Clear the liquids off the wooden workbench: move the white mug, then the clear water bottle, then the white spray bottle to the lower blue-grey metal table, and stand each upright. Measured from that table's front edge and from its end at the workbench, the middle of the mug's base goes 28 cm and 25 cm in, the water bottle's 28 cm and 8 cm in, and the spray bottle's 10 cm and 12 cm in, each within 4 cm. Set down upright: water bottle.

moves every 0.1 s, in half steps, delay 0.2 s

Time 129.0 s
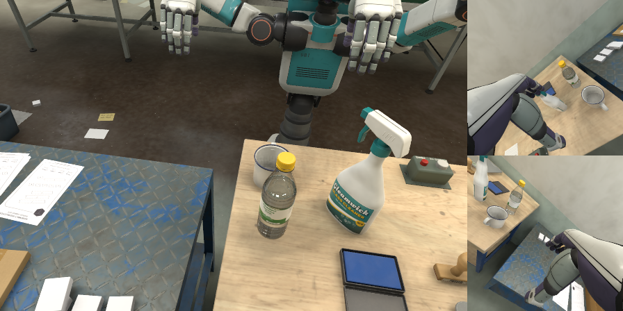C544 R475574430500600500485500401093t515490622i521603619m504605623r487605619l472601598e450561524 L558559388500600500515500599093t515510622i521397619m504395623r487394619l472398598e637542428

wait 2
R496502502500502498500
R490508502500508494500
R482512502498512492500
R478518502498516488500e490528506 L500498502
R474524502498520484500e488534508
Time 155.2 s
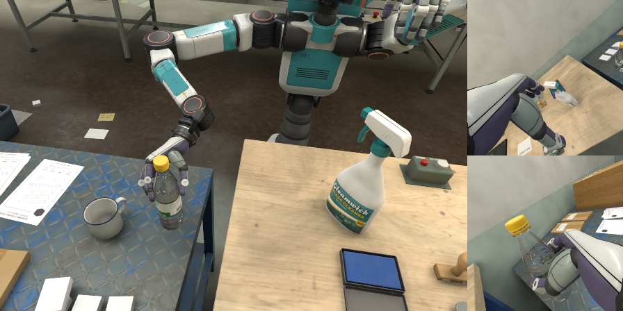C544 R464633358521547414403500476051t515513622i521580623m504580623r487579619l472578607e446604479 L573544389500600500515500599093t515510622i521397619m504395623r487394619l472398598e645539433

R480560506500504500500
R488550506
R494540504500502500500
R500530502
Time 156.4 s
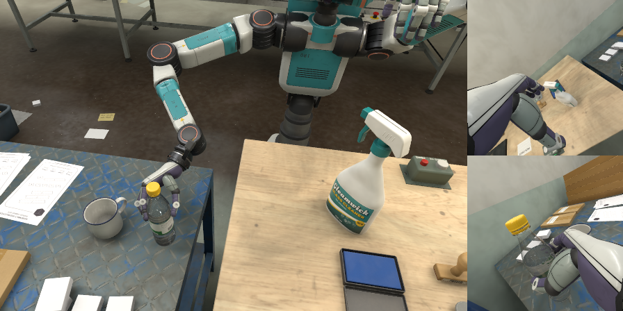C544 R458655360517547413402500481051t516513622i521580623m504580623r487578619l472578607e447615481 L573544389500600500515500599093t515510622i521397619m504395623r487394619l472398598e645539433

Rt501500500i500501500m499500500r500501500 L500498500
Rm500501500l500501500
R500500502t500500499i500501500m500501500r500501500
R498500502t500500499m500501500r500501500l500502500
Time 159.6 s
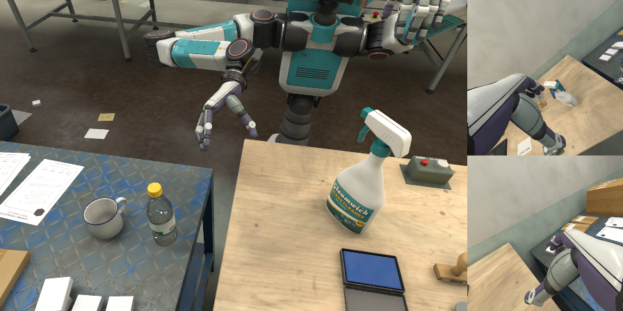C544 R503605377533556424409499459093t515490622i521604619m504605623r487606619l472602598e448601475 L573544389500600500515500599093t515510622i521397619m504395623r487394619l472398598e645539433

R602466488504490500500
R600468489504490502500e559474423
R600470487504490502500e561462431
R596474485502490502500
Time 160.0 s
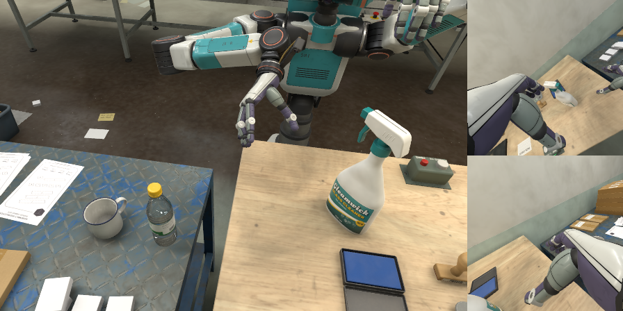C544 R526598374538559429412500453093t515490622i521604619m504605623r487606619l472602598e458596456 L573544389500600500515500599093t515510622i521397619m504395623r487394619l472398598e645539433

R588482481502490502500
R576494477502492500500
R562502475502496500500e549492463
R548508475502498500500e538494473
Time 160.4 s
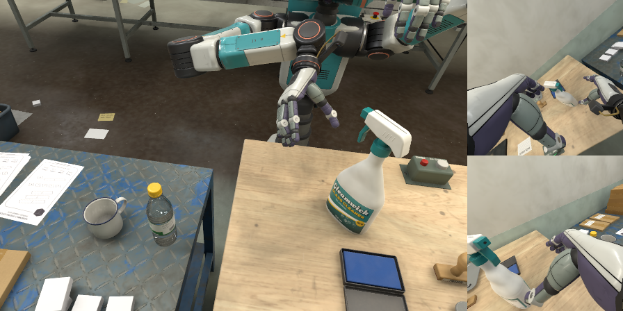C544 R546594371542561433415499447093t515490622i521604619m504605623r487606619l472602598e472590442 L573544389500600500515500599093t515510622i521397619m504395623r487394619l472398598e645539433

R534512478500498500500
R520512484 L500498502
R510510490
R504506494 L502500500
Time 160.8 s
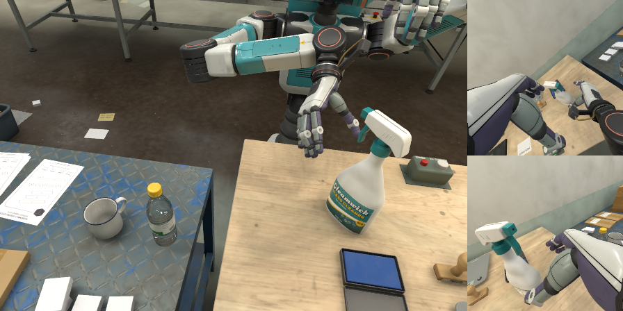C544 R556596365543562434416500445093t515490622i521604619m504605623r487606619l472602598e481590435 L573544389500600500515500599093t515510622i521397619m504395623r487394619l472398598e645539433

R502502498
L500498502
hold
R500498500t500501500i500499500m500499500r500498500
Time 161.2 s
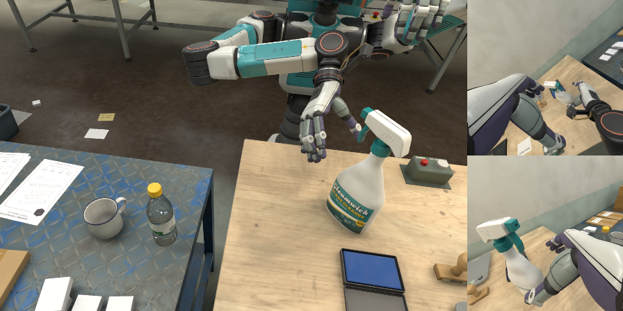C544 R557597364543562434416500445093t515490622i521604619m504605623r487606619l472602598e483591434 L573544389500600500515500599093t515510622i521397619m504395623r487394619l472398598e645539433

R502500498t500504500i500496501m500496500r500495500l500497502
R504504496t500505500m500495500r500494500
R508512490t500505500i500497501m500495500r500495500
R512518482t500504500m500496500r500496500l500497501
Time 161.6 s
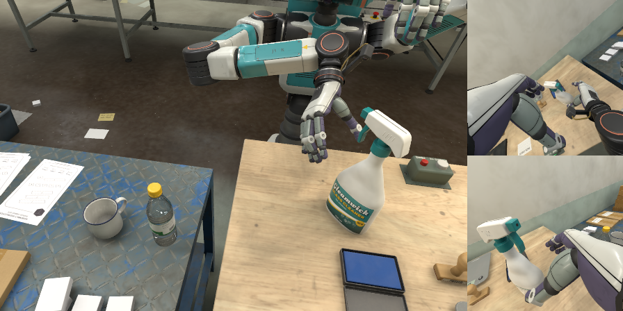C544 R557597363543562434417500445093t515493622i521601620m504603623r487602619l472600599e483591434 L573544389500600500515500599093t515510622i521397619m504395623r487394619l472398598e645539433

R518524474t500503500m500497500l500497501
R522530468i500503499l500498501
R523532466t500505501i500501500
R523532464t501500500i500504499l500503499e530512486
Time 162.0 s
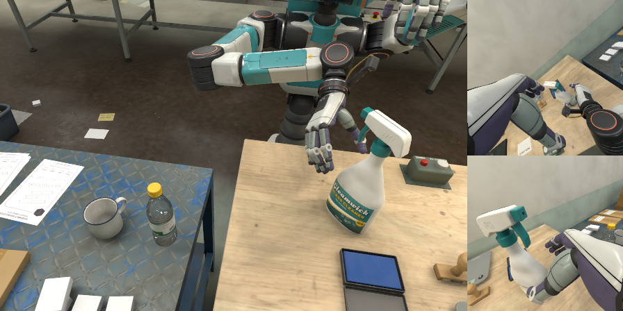C544 R560602359543562434417500445086t515497622i521599620m504598623r487597619l472596601e486593432 L573544389500600500515500599093t515510622i521397619m504395623r487394619l472398598e645539433

R522528470t500499500i500499501e526508488
R520524476i500497501l500499500
R510518482i500496501l500498501
R506510488t500501500i500499500
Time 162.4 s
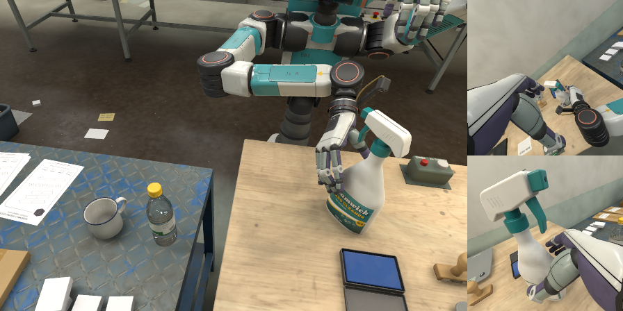C544 R565609351543562434417500445086t515498622i521601620m504597623r487597619l472598600e492596429 L573544390500600500515500599093t515510622i521397619m504395623r487394619l472398598e645539433

Rt500509501i500497501m500497500
Rt500518500i500493502m500495500
Rt500498499i500504499m500501500l500502499
Ri500504499m500502500l501500500
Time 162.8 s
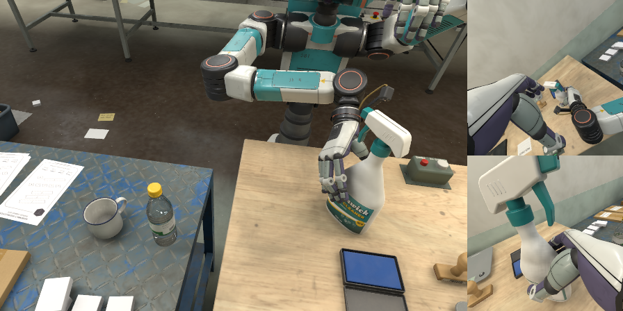C544 R566611349543562434416500445079t515503623i521597621m504596623r487597619l472596601e495598428 L573544389500600500515500599093t515510622i521397619m504395623r487394619l472398598e645539433

Ri500501500l500499500
hold
hold
R504500502l500499501
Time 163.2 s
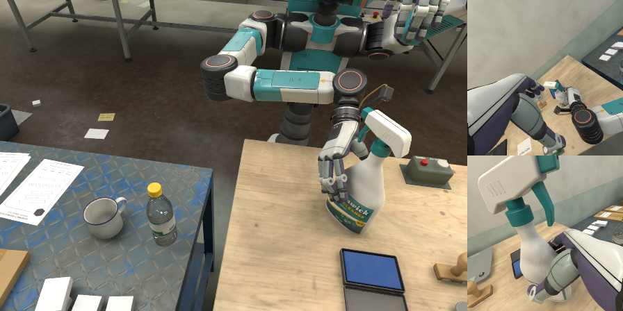C544 R566611349543562434416500445083t515499622i521598621m504597623r487597619l472596601e494598428 L573544389500600500515500599093t515510622i521397619m504395623r487394619l472398598e645539433

hold
hold
Rl500501500
L500498502
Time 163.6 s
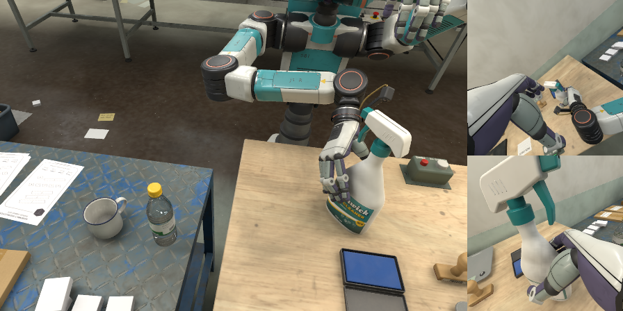C544 R567611349543562434416500445083t515498622i521596621m504597623r487597619l472595602e495598428 L573544389500600500515500599093t515510622i521397619m504395623r487394619l472398598e645539433

Rt500502501i500498501m500498500r500497500l500498501
R500498500t500505500i500495501m500495500r500495500l500496502 L500500500
R502500498r500495500 L502500500
R502498500t500504500i500496501m500495500r500495500l500496502
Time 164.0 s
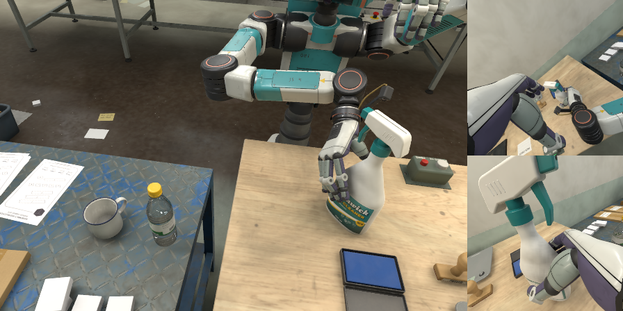C544 R566611349543562434416500445081t515499622i521595622m504596623r487596619l472594602e494598428 L573544389500600500515500599093t515510622i521397619m504395623r487394619l472398598e645539433

Rt500504500i500496501m500495500r500495500l500496501
Rt500504500i500494501m500495500r500495500l500496501
Ri500494500m500495500r500495500
Rt500503500i500496500m500495500r500495500l500501500 L498498502
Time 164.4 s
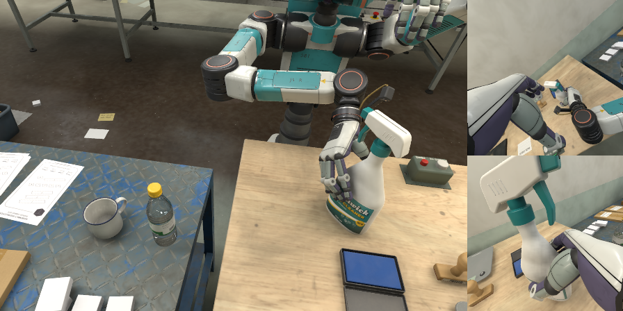C544 R567611349543562434417500445069t515505622i521589623m504589623r487589619l472589604e495598428 L573544389500600500515500599093t515510622i521397619m504395623r487394619l472398598e645539433

Rt500503500i500497500m500495500r500495500l500502500
Rt500503500i500495500m500495500r500495500l500501500
Rt500504500i500495500m500495500r500495500l501497501
Rt500504500m500495500r500495500l501496501
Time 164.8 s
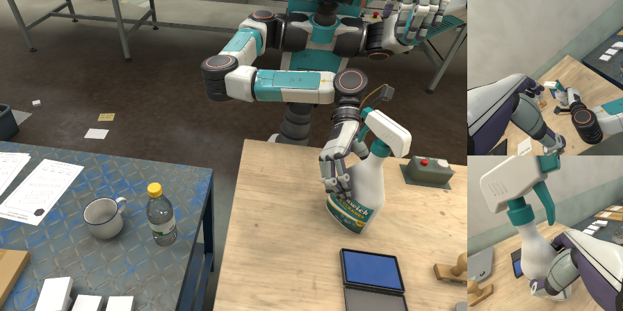C544 R567611349543562434416500445059t515509622i521583623m504583623r487583619l472589604e495598428 L573544389500600500515500599093t515510622i521397619m504395623r487394619l472398598e645539433

Rt500504500i500501500m500500499r500495500l500496501
Rt500501500i500499500m500499500r500495500l500496501
Rt500513498i500493500m500496499r500499500l500494502
Rt501524495i500486499m500492499r500497500l500492502
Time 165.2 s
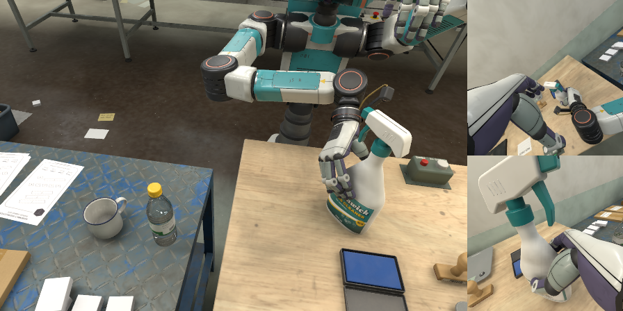C544 R567611349543562434417500445054t516512622i521581623m504580623r487578619l472585606e495598428 L573544389500600500515500599093t515510622i521397619m504395623r487394619l472398598e645539433

R500498500t502530492i500483498m500490498r501495499 L500500500
R498494500t502528493
R498486500t502530492i499482498m501489498l500497500
R498476500
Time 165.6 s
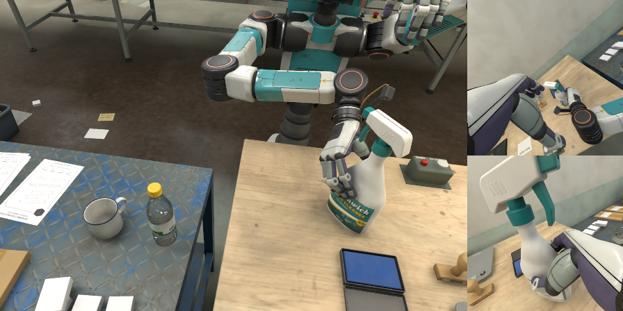C544 R567611349543562434417500445050t516514622i521579623m504579623r487578619l472577607e495598428 L573544389500600500515500599093t515510622i521397619m504395623r487394619l472398598e645539433

R500464502 L498498502
R500460504i500483498
R500462504e498478502 L500498504
R500472504e502480500
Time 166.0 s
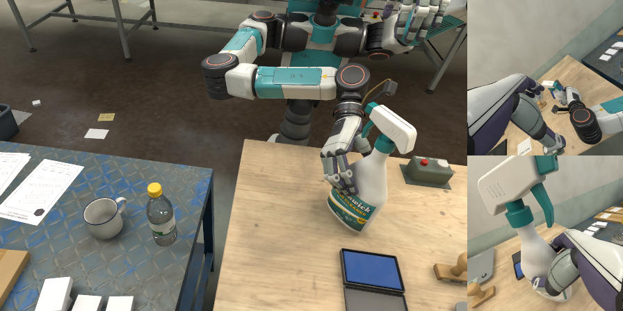C544 R567608349543562434416500445050t514514622i521579623m504579623r487579619l472574607e495596428 L573544389500600500515500599093t515510622i521397619m504395623r487394619l472398598e645539433

R500480504
L502498502
hold
Rt505530491
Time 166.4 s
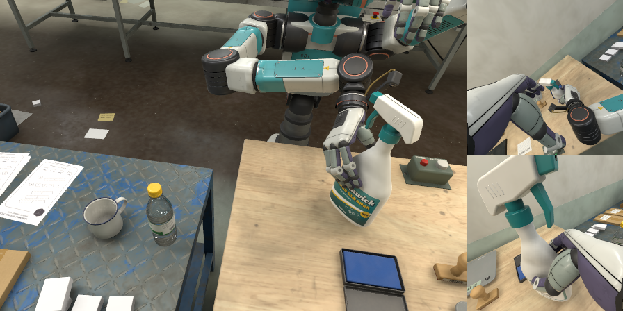C544 R567603349543562434416500445050t514514622i521578623m504579623r488579619l472574607e495593428 L573544389500600500515500599093t515510622i521397619m504395623r487394619l472398598e645539433

hold
hold
hold
hold
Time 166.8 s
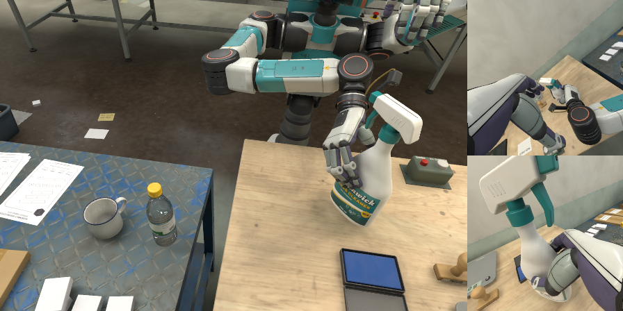C544 R567603349543562434416500445049t516514622i521579623m504579623r488578619l472574607e495593428 L573544389500600500515500599093t515510622i521397619m504395623r487394619l472398598e645539433

R498494502 L500500502
R500494502 L502500502
hold
hold
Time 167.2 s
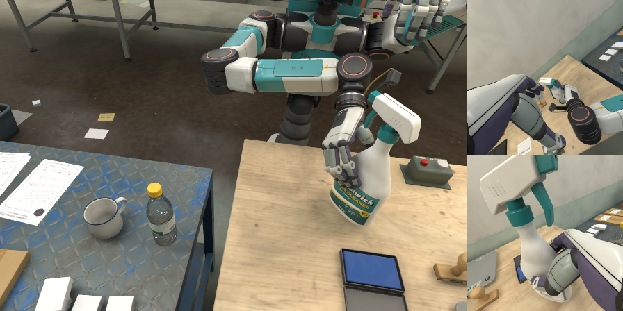C544 R566603349543562434416500445049t516515622i521579623m504579623r488578619l472574607e495593428 L573544389500600500515500599093t515510622i521397619m504395623r487394619l472398598e645539433

R492494506 L500498502
R482496510
R466496521
R452494529500502500500 L498498504
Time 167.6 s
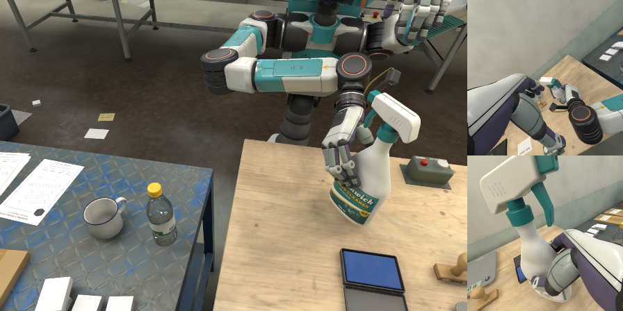C544 R566602349543562434417500445049t516515622i521579623m504579623r488578619l472574607e495593428 L573544389500600500515500599093t515510622i521397619m504395623r487394619l472398598e645539433

R437492535500504500500e444496529
R425494543e433498539
R411494549500504500500e421504551
R405494551500504500500e419504559
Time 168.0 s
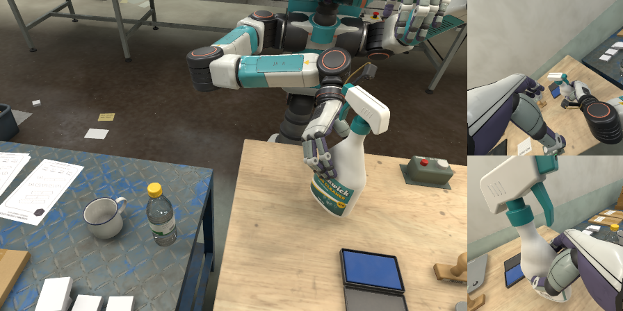C544 R554602355542562433415500447049t516515622i521579623m504579623r488578619l472574607e485594433 L573544389500600500515500599093t515510622i521397619m504395623r487394619l472398598e645539433

R403494553500504500500e419504567
R403494553500504500500e421504575
R403492553500504500500e427502581
R403494553500504500500e433502587
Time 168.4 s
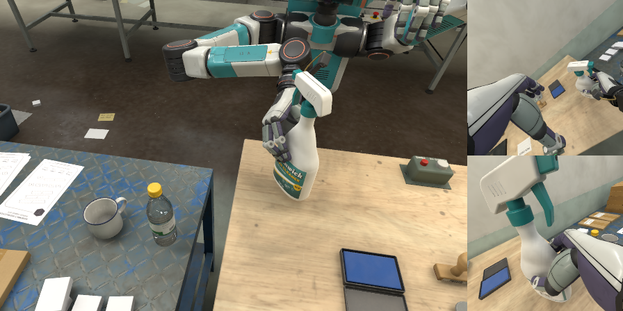C544 R533602366540562432414500449049t516515622i521579623m504579623r488578619l472574607e468595445 L573544389500600500515500599093t515510622i521397619m504395623r487394619l472398598e645539433

R403494555500504500500e437502595
R403494555500504500500e443502601
R403496551500504500500e452500605 L500500500
R403498551500504500500e458496613 L500500500
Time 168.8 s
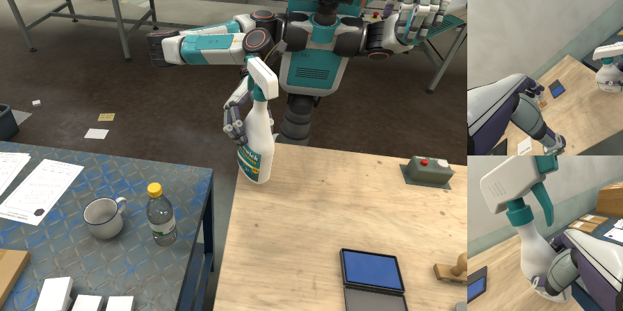C544 R512602378538562431413500451049t516515622i521579623m504579623r488578619l472574607e452596465 L573544389500600500515500599093t515510622i521397619m504395623r487394619l472398598e645539433

R409506551500504500500
R413518549500504500500 L500498504
R421534545502504500500
R425546541500506500500
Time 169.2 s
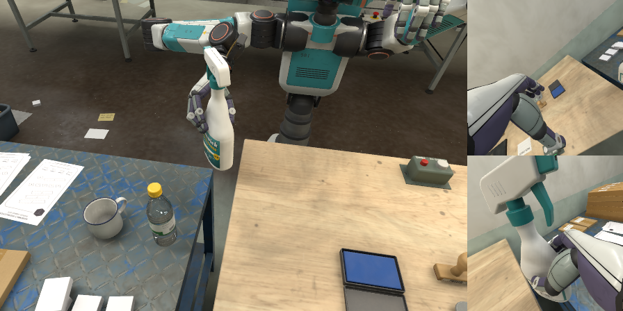C544 R491604389536561430411500454049t516515622i521579623m504579623r488578619l472574607e443596489 L573544389500600500515500599093t515510622i521397619m504395623r487394619l472398598e645539433

R433560539 L504498502
R437572537500504502500
R439578535 L502498502
R441580535500504500500
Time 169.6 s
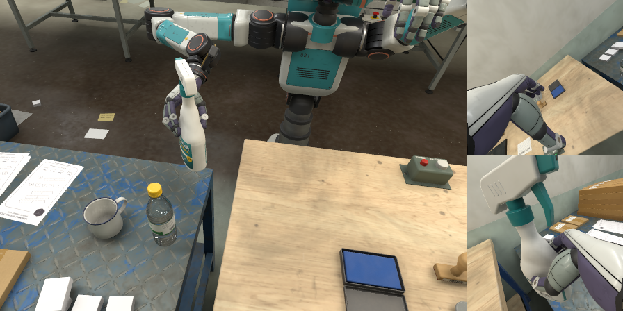C544 R474616397534562429410500457049t516515622i521579623m504579623r488578619l472574607e441596511 L573544389500600500515500599093t515510622i521397619m504395623r487394619l472398598e645539433

R444578533500506500500
R450576529
R458572525500504500500
R466568521
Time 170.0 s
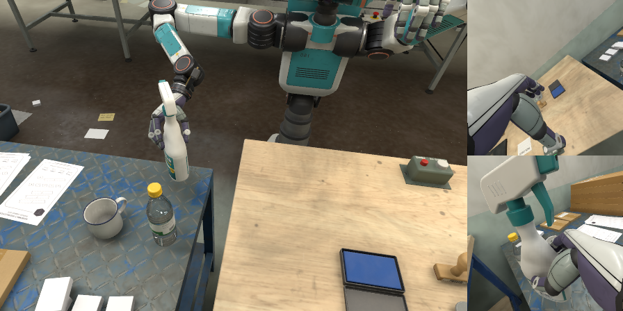C544 R461635404531562428408499460049t516515622i521579623m504579623r488578619l472574607e442594524 L573544389500600500515500599093t515510622i521397619m504395623r487394619l472398598e645539433

R478558514
R488548510
R496536506
R498526504
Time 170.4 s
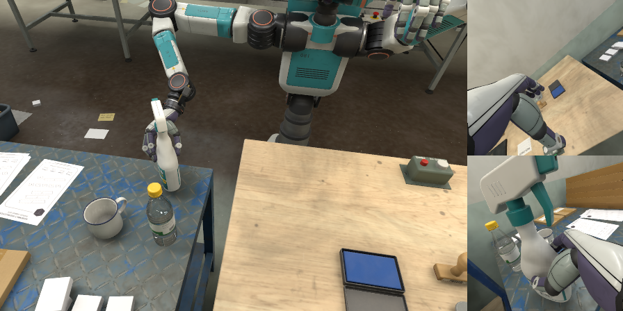C544 R455650407531562427408500461049t516515622i521579623m504579623r488578619l472574607e443594526 L573544389500600500515500599093t515510622i521397619m504395623r487394619l472398598e645539433

R500514502 L502500500
R502506500 L502500500
R502500500
L502498502
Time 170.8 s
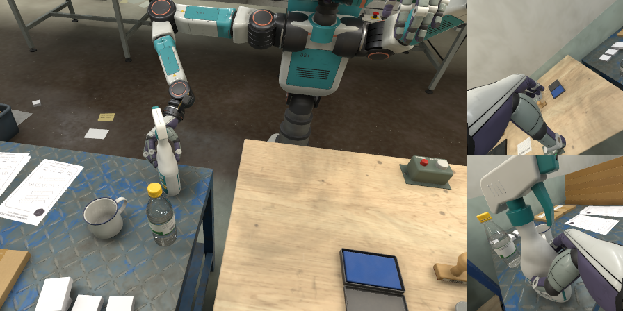C544 R454656408530562427408499461049t516515622i521579623m504579623r488578619l472574607e442595524 L573544389500600500515500599093t515510622i521397619m504395623r487394619l472398598e645539433

Rt502530491m500488497r500495500
hold
R500496504
hold
R498496502
hold
R500496502
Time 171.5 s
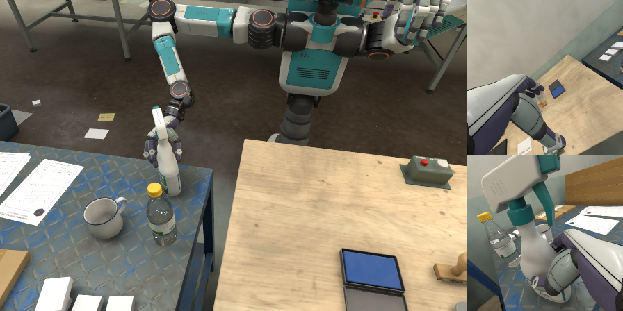C544 R454656408530562427408499461049t517514622i521579623m504579623r487578620l472574607e442595524 L573544389500600500515500599093t515510622i521397619m504395623r487394619l472398598e645539433

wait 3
Rt500529493m501489498l501499500
R502498500t500514497i500492499m500495499r500498500l501500500
Rt501500500i500501500m500501500r500501500l500501500
Rt501500500
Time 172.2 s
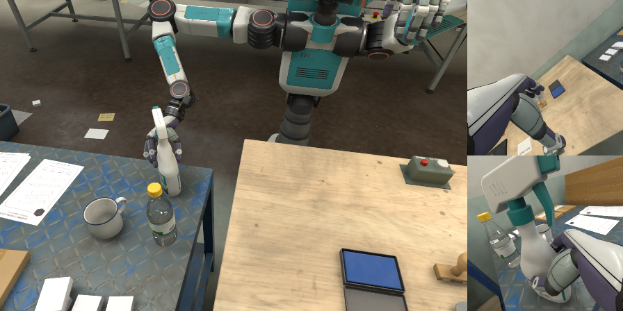C544 R454656408530562427408499461050t516514623i521579623m504579623r487578620l472574607e442595524 L573544389500600500515500599093t515510622i521397619m504395623r487394619l472398598e645539433

R500498502t501500500i500501500m500501500r500501500l499501500
Rt500499500r500501500l500502500
Ri500501500m500501500r500502500l500503500
R500500502t500495499i500505500m500505500r500505500l500505499
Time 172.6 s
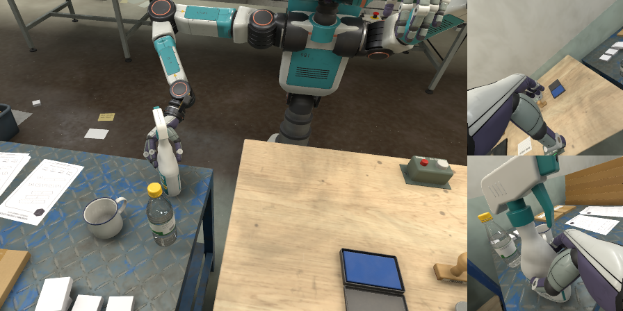C544 R455656408530562427408499461054t516512623i521581623m503581623r487580620l472575607e442595524 L573544389500600500515500599093t515510622i521397619m504395623r487394619l472398598e645539433

Rt499491499i500508500m500508500r500508500l500509498
Rt499493499i500509499m500508500r500509500l500511497
Rt499497500i500505499l500510497
Ri500501500m501502500
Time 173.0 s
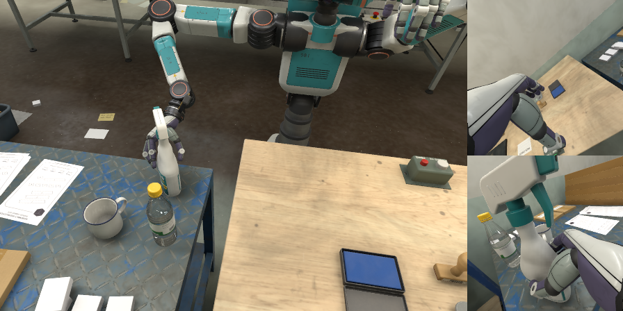C544 R454656408530562427408499461067t516505622i521588623m503587623r487586620l472583606e442595524 L573544389500600500515500599093t515510622i521397619m504395623r487394619l472398598e645539433

Ri499500500m501501500r500502500l500503499
R498496504t500496500i500503499m500504500r500505500l500504498
R496492510t500493500i500507499m500508500r500508500l500506497
R490480522t500493500l500506497
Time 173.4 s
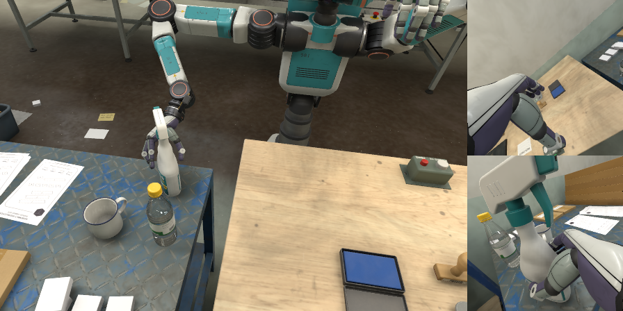C544 R454656408530562427408500461071t515504622i521591622m504590623r487591620l472591604e442595524 L573544389500600500515500599093t515510622i521397619m504395623r487394619l472398598e645539433

R481466534i500504499
R467454542l500501500
R453448547m500501500
R437446545
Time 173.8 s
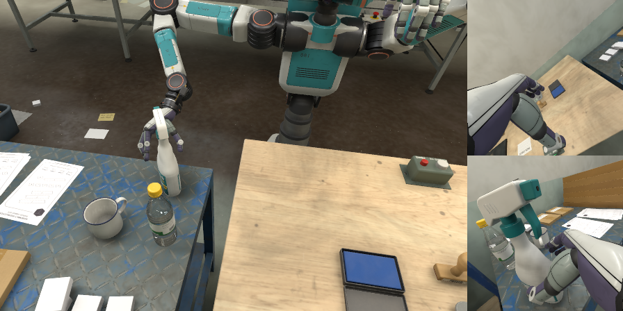C544 R451651413530562427408499461085t515497622i521597621m504598623r487598620l472597600e444592530 L573544389500600500515500599093t515510622i521397619m504395623r487394619l472398598e645539433

R423448539
R414450533
R410454529
R418458523
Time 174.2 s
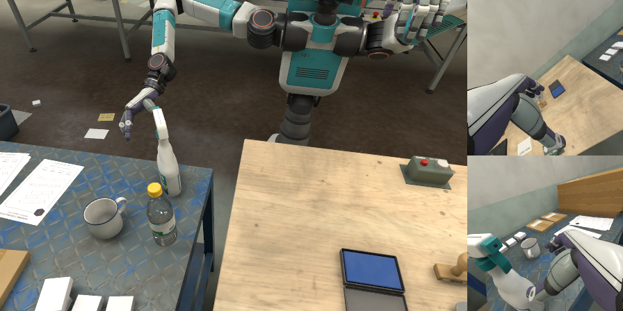C544 R436639423530562427408500461086t515497622i521597621m504598623r487599620l472597601e449583542 L573544389500600500515500599093t515510622i521397619m504395623r487394619l472398598e645539433

R434466519
R454476515
R470484508
R484490504
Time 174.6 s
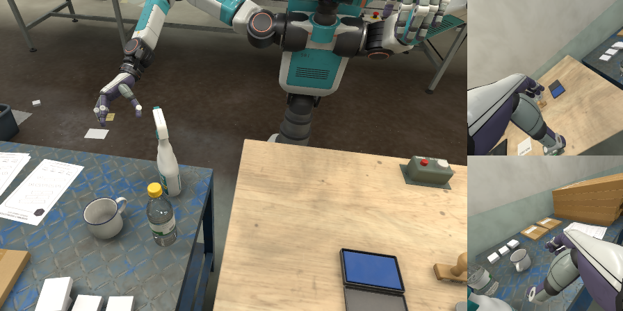C544 R420631427531562428408500461086t515497622i521597621m504599623r487599620l472597601e452571542 L573544389500600500515500599093t515510622i521397619m504395623r487394619l472398598e645539433

hold
hold
hold
hold
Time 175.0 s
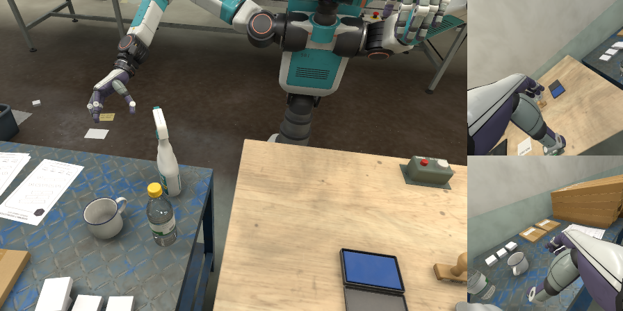C544 R417629428530562427408500461086t515497622i521597621m504599623r487599620l472597601e453567541 L573544389500600500515500599093t515510622i521397619m504395623r487394619l472398598e645539433

hold
hold
R502502500
hold
R500500500
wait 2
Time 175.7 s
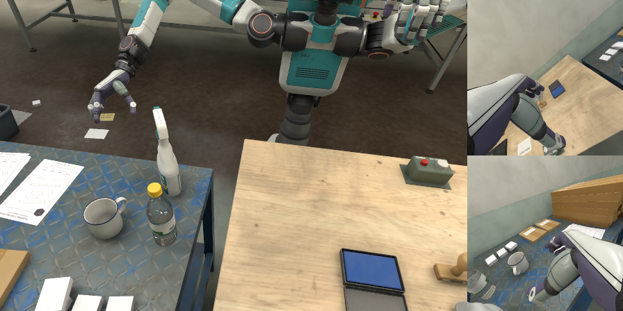C544 R417630428530562427408500461086t515497622i521597621m504599623r487599620l472597601e453568541 L573544389500600500515500599093t515510622i521397619m504395623r487394619l472398598e645539433

hold
hold
hold
hold
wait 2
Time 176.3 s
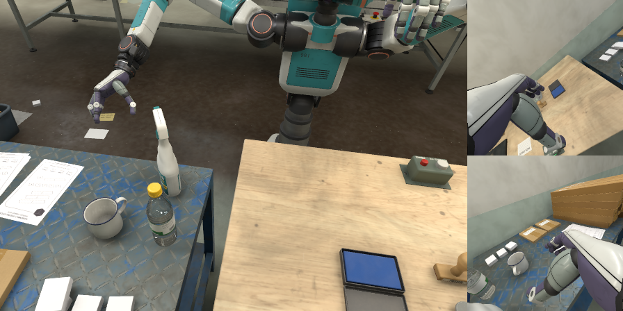C544 R417630428530562427408500461086t515497622i521597621m504599623r487599620l472597601e453568541 L573544389500600500515500599093t515510622i521397619m504395623r487394619l472398598e645539433

hold
hold
hold
hold
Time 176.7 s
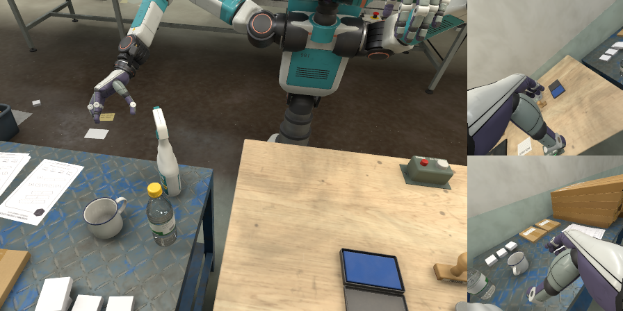C544 R417630428530562427408500461086t515497622i521597621m504599623r487599620l472597601e453568541 L573544389500600500515500599093t515510622i521397619m504395623r487394619l472398598e645539433

hold
hold
hold
hold
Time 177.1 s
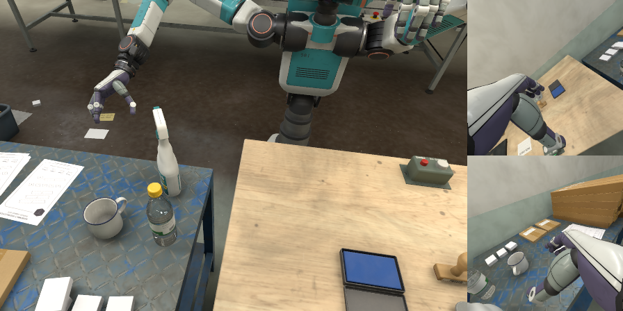C544 R417630428530562427408500461086t515497622i521597621m504599623r487599620l472597601e453568541 L573544389500600500515500599093t515510622i521397619m504395623r487394619l472398598e645539433

done
